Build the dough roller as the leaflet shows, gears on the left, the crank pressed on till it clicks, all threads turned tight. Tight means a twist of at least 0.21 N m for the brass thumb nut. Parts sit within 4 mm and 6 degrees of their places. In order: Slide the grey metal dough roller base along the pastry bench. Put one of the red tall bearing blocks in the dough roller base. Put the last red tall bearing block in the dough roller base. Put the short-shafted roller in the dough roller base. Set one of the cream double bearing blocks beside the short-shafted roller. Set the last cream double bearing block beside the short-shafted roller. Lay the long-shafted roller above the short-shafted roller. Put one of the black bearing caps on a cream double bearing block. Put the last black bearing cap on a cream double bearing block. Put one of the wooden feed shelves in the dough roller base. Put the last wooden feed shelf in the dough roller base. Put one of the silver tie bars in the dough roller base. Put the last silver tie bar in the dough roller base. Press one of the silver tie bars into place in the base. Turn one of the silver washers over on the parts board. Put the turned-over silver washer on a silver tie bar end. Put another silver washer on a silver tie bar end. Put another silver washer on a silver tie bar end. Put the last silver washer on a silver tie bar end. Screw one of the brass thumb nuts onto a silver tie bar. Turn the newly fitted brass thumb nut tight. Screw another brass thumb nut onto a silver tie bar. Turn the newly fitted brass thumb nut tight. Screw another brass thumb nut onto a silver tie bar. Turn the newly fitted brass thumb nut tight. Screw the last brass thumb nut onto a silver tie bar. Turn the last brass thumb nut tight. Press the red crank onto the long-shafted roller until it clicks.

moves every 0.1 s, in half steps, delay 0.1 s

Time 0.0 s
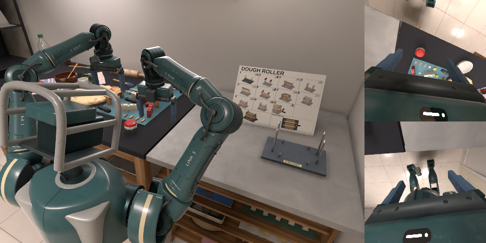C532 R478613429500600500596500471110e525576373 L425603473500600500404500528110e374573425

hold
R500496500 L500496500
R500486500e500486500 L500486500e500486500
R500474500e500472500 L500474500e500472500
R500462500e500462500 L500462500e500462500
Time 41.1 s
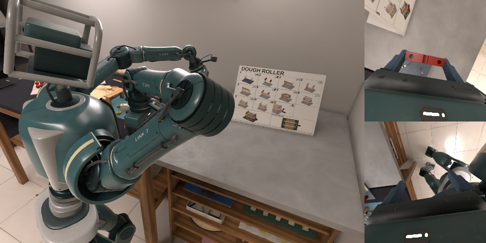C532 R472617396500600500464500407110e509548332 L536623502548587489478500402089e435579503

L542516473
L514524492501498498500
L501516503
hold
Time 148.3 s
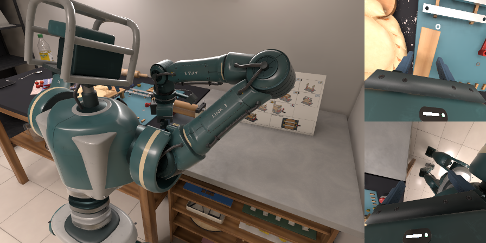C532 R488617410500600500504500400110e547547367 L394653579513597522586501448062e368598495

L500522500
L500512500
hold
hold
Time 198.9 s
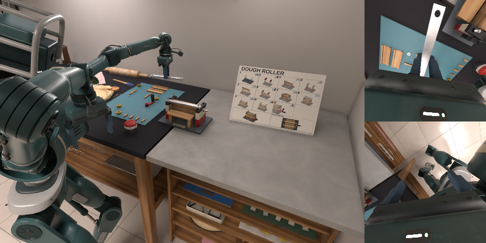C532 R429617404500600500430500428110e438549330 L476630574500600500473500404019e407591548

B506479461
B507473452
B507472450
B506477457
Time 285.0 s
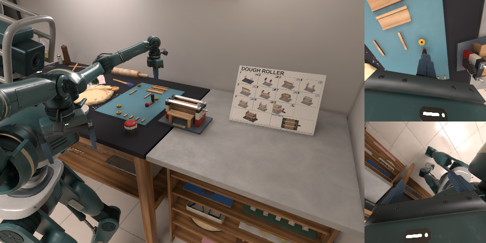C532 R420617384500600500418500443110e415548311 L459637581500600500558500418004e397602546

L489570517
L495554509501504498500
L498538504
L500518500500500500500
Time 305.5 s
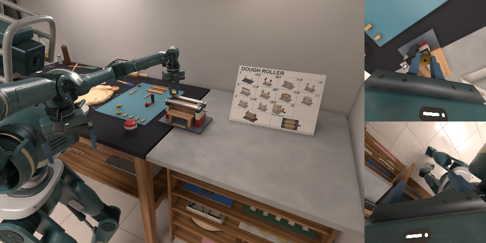C532 R420617384500600500418500443110e415547311 L488640540501600501596499528025e416607539

L499500497501610503500e497492501
L499500497502610501500
L497500496502608501500
L497500496501610503500
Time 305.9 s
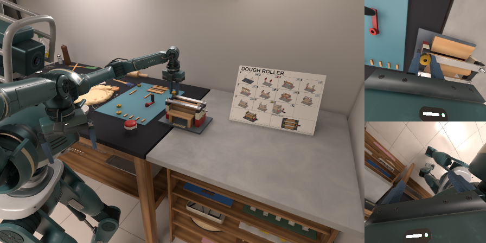C532 R420617384500600500418500443110e415547311 L488640540501600501586500448025e416605539

L497500496501610503500
L496500498501610503500
L496500498501610503500
L496500498502608501500
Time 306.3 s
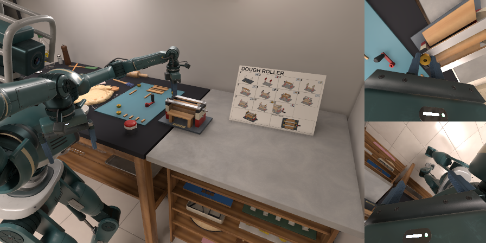C532 R420617384500600500418500443110e415547311 L488640540501600500521500402025e416605539

L496500498502610501500
L496500498504610502500
L498500499504608502500
L497500501502610501500
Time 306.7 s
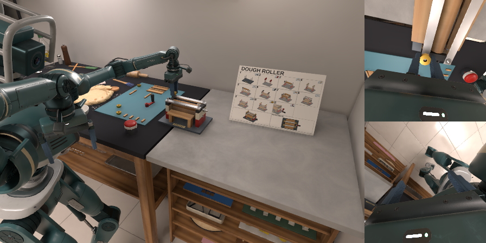C532 R420617384500600500418500443110e415547311 L488640540501600500444501417025e415605539

L497500501502612501500
L497500501502608501500
L497500501502606501500
L497500501502608501500
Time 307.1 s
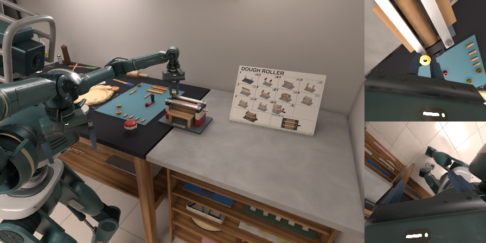C532 R420617384500600500418500443110e415547311 L488640539501600500401501484025e415605539

L499500502502608501500
L500500500502608501500
L500500500504606502500
L500500500504608502500e499490502
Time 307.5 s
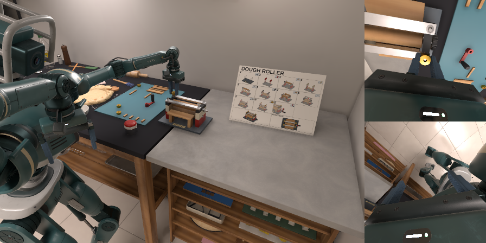C532 R420617384500600500418500443110e415547311 L488640540501600500421501561025e415604539

L500500500502602501500
L500500500502564501500
L500500500502522501500
hold
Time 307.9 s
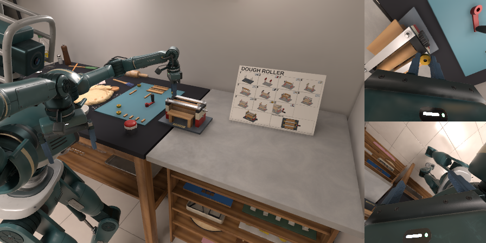C532 R420617384500600500418500443110e415548311 L488640540500600500475500597025e415603540

hold
L500500500502500501511
hold
hold
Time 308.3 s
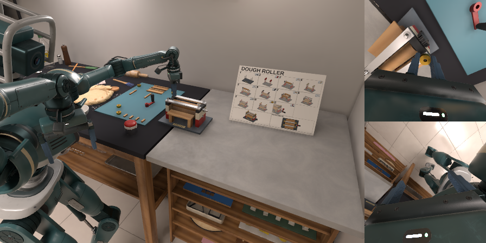C532 R420617384500600500418500443110e415548311 L488640540500600500477500597031e415603540

hold
L500500500500492500500
L500500500500454500500
L500500500498414499500
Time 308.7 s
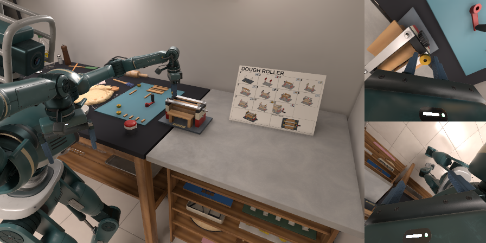C532 R420617384500600500418500443110e415548311 L488640540500600501471499596036e415603540

L500500500499396497500
L500500500501394498500
L500500500500392500500
L500500500498392499500
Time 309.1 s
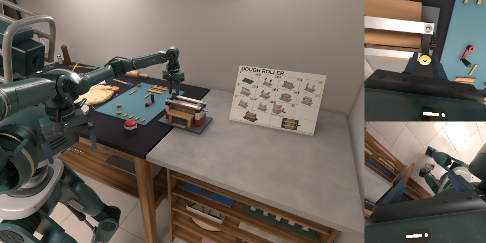C532 R420617384500600500418500443110e415548311 L488640540500600501413500549036e415604540

L500500500498390499500
L500500500500392500500
L500500500500392500500
L500500500499392497500
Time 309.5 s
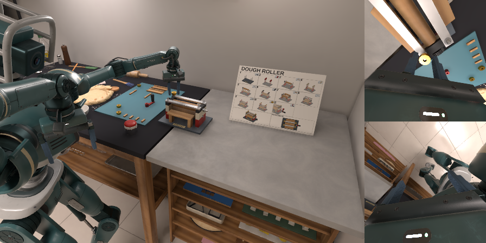C532 R420617384500600500418500443110e415548311 L488640540500600501405500470036e416604539

L500500500499392497500
L500500500500394500500
L500500500500392500500
L500500500498392499500e499494502
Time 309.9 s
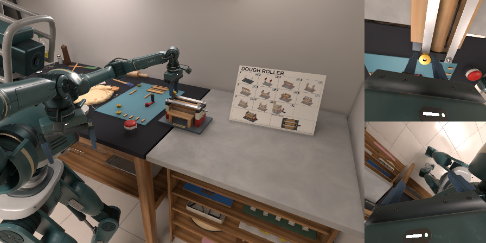C532 R420617384500600500418500443110e415548311 L488640539500600501456501410036e416605539

L500500500498390499500
L499500502500390500500
L500502500500392500500
L500500500501392498500
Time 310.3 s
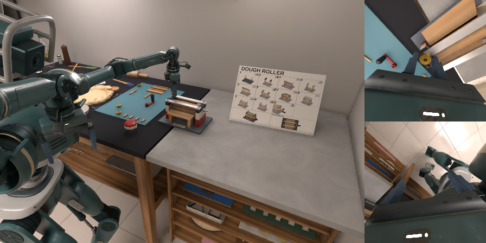C532 R420617384500600500418500443110e415547311 L488640540500600501535501406036e416605539

L500500500501392498500
L500500500498394499500
L500500500498394499500
L500500500498392499500
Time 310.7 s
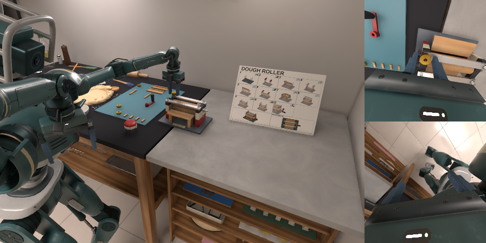C532 R420617384500600500418500443110e415547311 L488640540500600501592500461036e416605539

L500500500500392500500
L500500500500392500500
L501500498498392499500
L500500500498392499500
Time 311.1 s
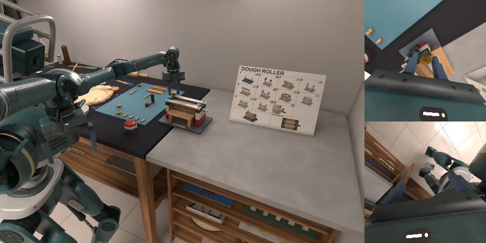C532 R420617384500600500418500443110e415547311 L488640540500600501591499540036e416606539

L500500500500394500500
L500500500500400500500
L500500500500436500500
L500500500500478500500
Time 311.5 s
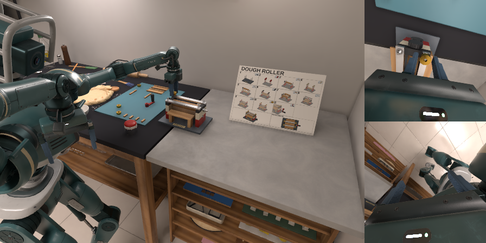C532 R420617384500600500418500443110e415547311 L488640540500600501540499592036e416607539

hold
hold
L500500500500502500464
hold
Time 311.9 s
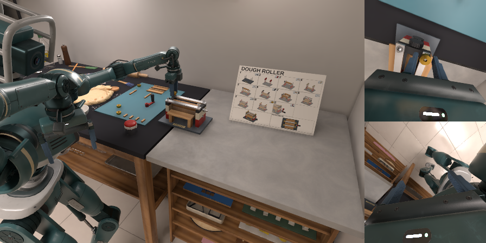C532 R420617384500600500418500443110e415547311 L488640540500600501536499593036e416607539

L500500500500500500500
hold
L499500497500508500500
L499500497500544500500
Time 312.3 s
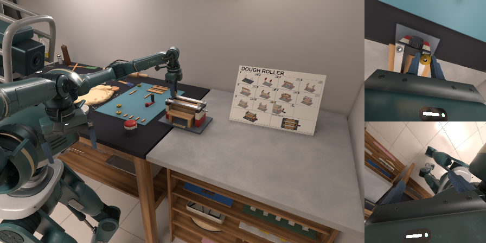C532 R420617384500600500418500443110e415547311 L488640540500600501537499593026e416607539

L501500498500584500500
L501500498500606500500
L501500498502610501500e496490503
L499500497502610501500
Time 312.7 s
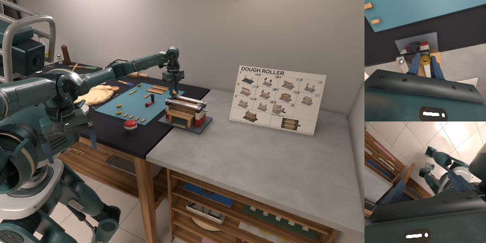C532 R420617384500600500418500443110e415547311 L488640540501600501584499555025e416607539

L499500497501610503500
L499500497501610503500
L499500497502610501500
L499500497501610503500
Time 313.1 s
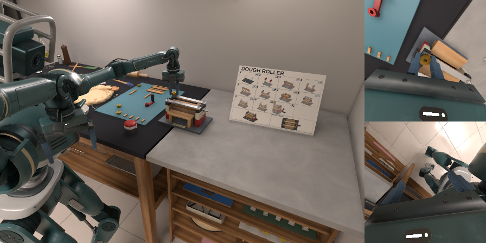C532 R420617384500600500418500443110e415548311 L488640540501600501597500477025e416606539

L497500496501610503500
L497500496501612503500
L497500496501612503500
L496500498501608503500
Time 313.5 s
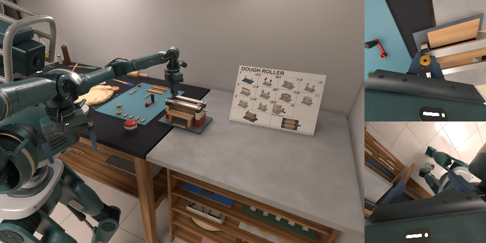C532 R420617384500600500418500443110e415548311 L488640540501600501558500419025e416605539

L496500498502610501500
L496500498502610501500
L496500498502608501500
L496500498504610502500
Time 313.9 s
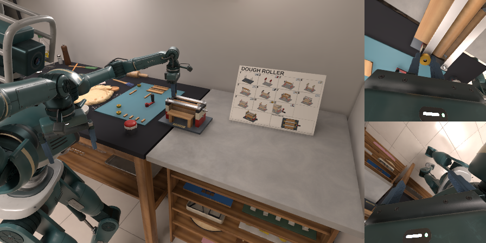C532 R420617384500600500418500443110e415548311 L488640540501600500472500404025e415605539

L498500499504610502500
L497500501502610501500
L497500501502610501500
L497500501502608501500
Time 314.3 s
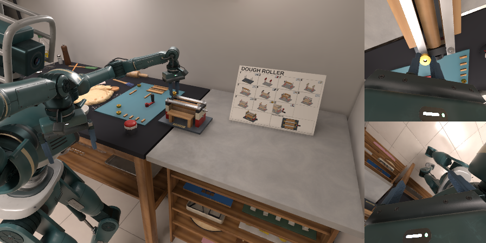C532 R420617384500600500418500443110e415548311 L488640539501600500411501455025e415605539

L497500501502610501500
L497500501502608501500
L499500502502606501500e499490502
L500500500502608501500
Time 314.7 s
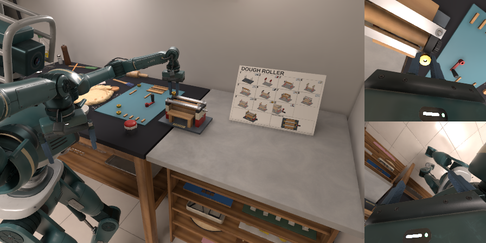C532 R420617384500600500418500443110e415548311 L488640539501600500406501534025e415605539

L500500500504608502500
L500500500504608502500
L500500500502600501500
L500500500502562501500
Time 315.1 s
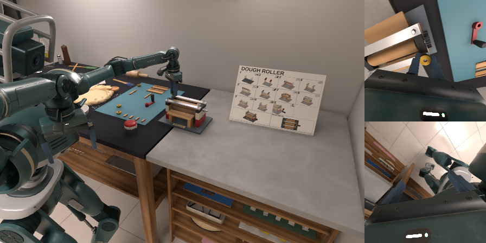C532 R420617384500600500418500443110e415547311 L488640540500600500460500591025e415603540

L500500500502522501500
hold
hold
L500500500502500501511
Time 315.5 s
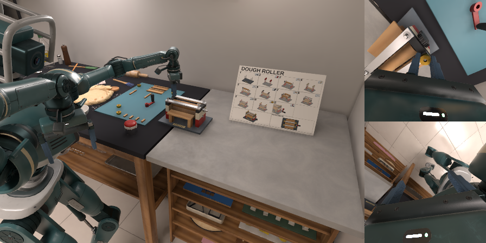C532 R420617384500600500418500443110e415547311 L488640540500600500477500597025e415603540

hold
hold
hold
L500500500500492500500
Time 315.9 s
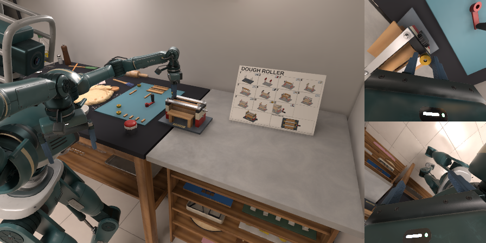C532 R420617384500600500418500443110e415547311 L488641540500600501477499597036e415603540

L500500500500454500500
L500500500500414500500
L500500500499394497500
L500500500499392497500
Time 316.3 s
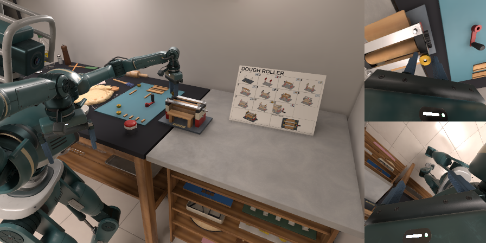C532 R420617384500600500418500443110e415547311 L488640540500600501439499579036e415604539

L500500500500392500500
L500500500500392500500
L500500500498392499500
L500500500498390499500
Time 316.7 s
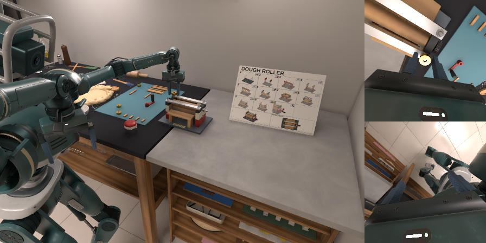C532 R420617384500600500418500443110e415547311 L488640539500600501400500510036e415604539

L500500500500394500500
L500500500500392500500
L500500500499392497500e496498503
L500500500501390498500
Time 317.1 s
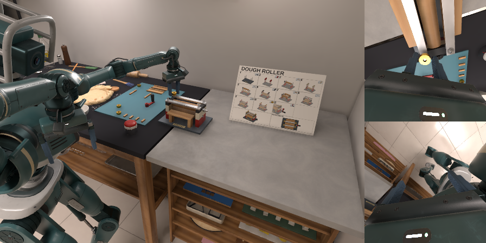C532 R420617384500600500418500443110e415547311 L488640539500600501424500435036e416605539

L500500500500392500500
L500502500498392499500
L500500500498392499500
L500500500500392500500
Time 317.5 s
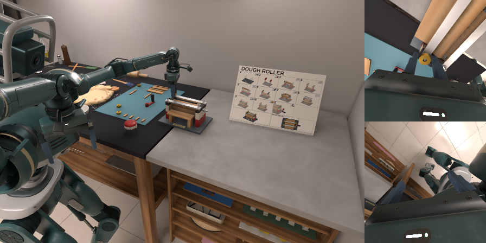C532 R420617384500600500418500443110e415547311 L488641540500600500495500400036e415605539

L500500500500392500500
L500500500501390498500
L499500502501392498500
L500500500498392499500
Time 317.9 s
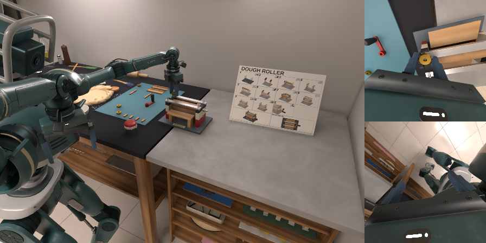C532 R420617384500600500418500443110e415547311 L488641539501600501570501428036e416606539

L500500500498394499500e502494501
L500500500500392500500
L500498500500392500500
L500500500498390499500
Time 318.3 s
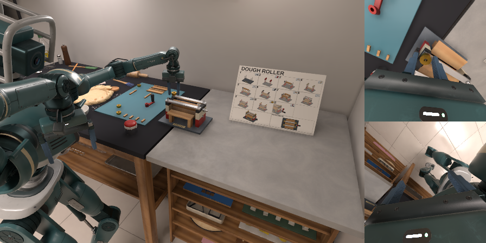C532 R420617384500600500418500443110e415548311 L488640540500600501600500500036e416605539

L500500500498390499500
L500500500500394500500
L500500500500394500500
L500500500500400500500
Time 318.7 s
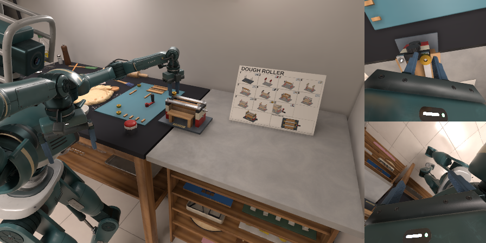C532 R420617384500600500418500443110e415548311 L488640540500600501568499573036e416606539

L500500500500438500500
L500500500500478500500
hold
hold
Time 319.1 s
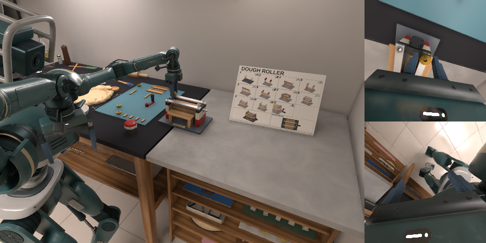C532 R420617384500600500418500443110e415548311 L488640540500600501536499593036e416607539

L500500500500502500464
hold
hold
hold
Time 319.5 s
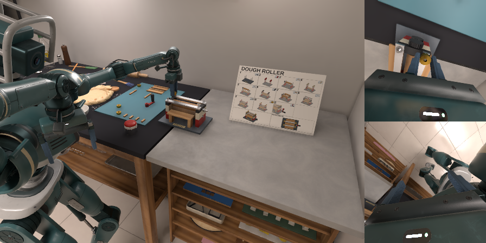C532 R420617384500600500418500443110e415548311 L488640540500600501537499593027e416607539

L501500498500506500500
L501500498500544500500
L501502498500584500500
L498502499500602500500
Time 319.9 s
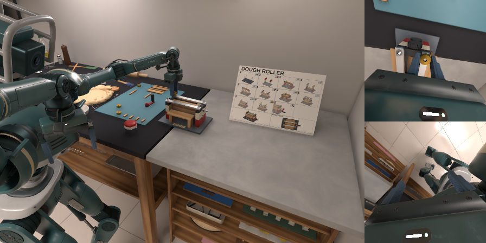C532 R420617384500600500418500443110e415548311 L488640540500600501556499583025e416607539

L498502499500608500500
L498502499502608501500
L498502499502608501500
L498502499502608501500
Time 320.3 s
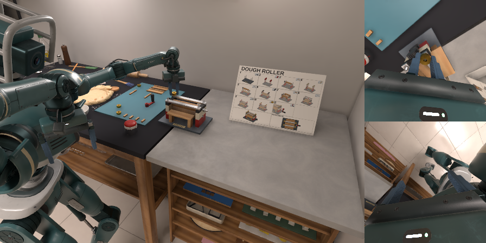C532 R420617384500600500418500443110e415548311 L488640540501600501598499518025e416606539

L498502499502606501500
L498502499501608503500
L498502499501608503500
L498502499502606501500
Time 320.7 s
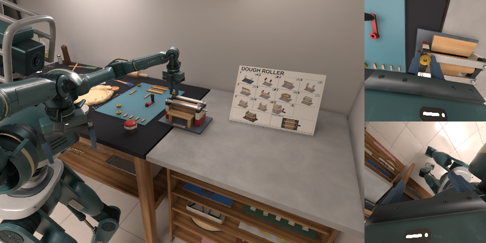C532 R420617384500600500418500443110e415548311 L488640540501600501581500442025e416606539

L498502499502606501500
L498502499501606503500
L498502499501608503500e499488502
L498502499502608501500
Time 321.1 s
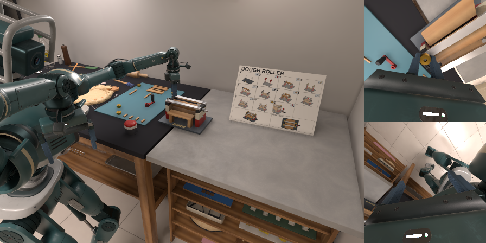C532 R420617384500600500418500443110e415548311 L488641540501600500515500401025e416606539

L498502499502608501500
L498502499502608501500
L498502499504608502500
L498502499504606502500
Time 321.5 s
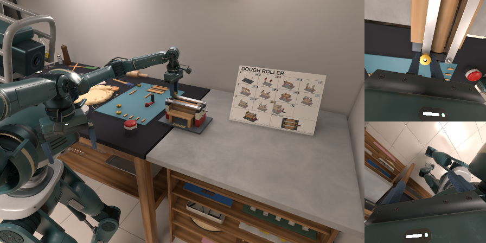C532 R420617384500600500418500443110e415548311 L488641540501600500439500421025e415604540

L498502499502608501500
L498502499502606501500
L498502499502608501500
L498502499502608501500
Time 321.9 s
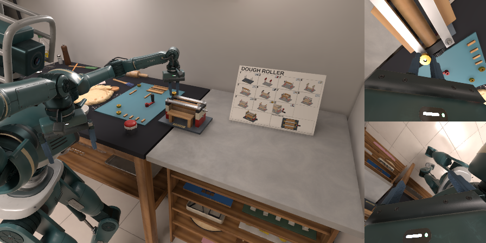C532 R420617384500600500418500443110e415548311 L488641540501600501401501489025e415604540

L498502499502606501500
L498502499502606501500
L498502499501606503500
L498502499501610503500
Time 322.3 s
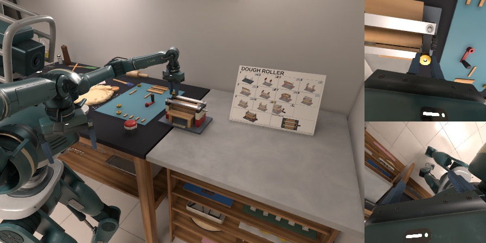C532 R420617384500600500418500443110e415548311 L488641540501600500422500563025e415604540

L498502499502602501500
L500502500502566501500
L500502500500528500500
L500500500500508500500
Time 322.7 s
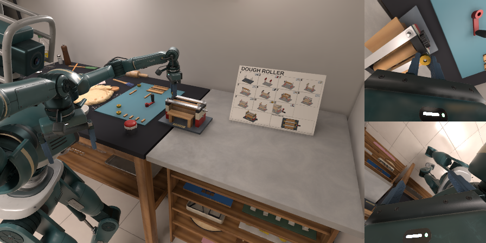C532 R420617384500600500418500443110e415548311 L488641540500600501468499595026e415604540

hold
L500500500500502500510
hold
hold
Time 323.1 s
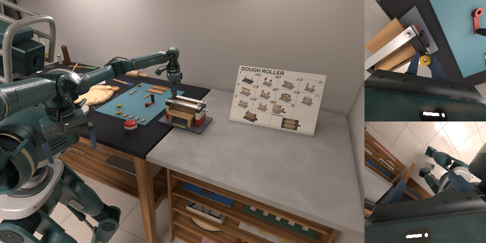C532 R420617384500600500418500443110e415548311 L488641540501600501469500595033e415604540

hold
L500500500500494500500
L500500500500458500500
L500500500500418500500
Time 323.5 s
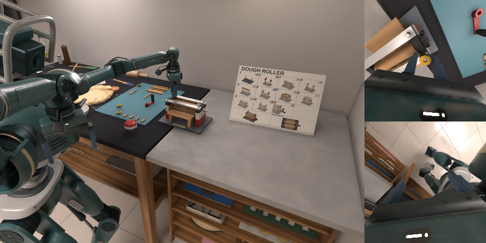C532 R420617384500600500418500443110e415548311 L488641540501600501464500593036e415604540

L500502500500400500500
L500502500498394499500
L500500500498396499500
L500498500500394500500e497496501
